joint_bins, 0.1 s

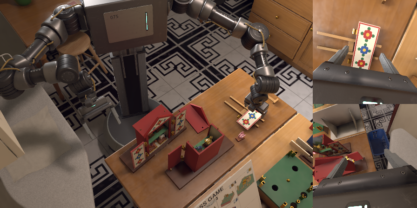R joints 87 45 -76 133 -80 -35 -28, 542 -206 341, 67 24 -71, 34 -94 0, 110. L joints 67 52 -87 67 -81 -18 42, 483 555 72, -12 23 -97, 89 45 0, 92. Torso joints 823. Base. Camera 1151 -151 1314, -56 15 -82, 27 96 -1

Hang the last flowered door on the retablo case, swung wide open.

128 128 128 128 128 128 128 255 128 126 120 124 136 132 127 213 128 128 128 128
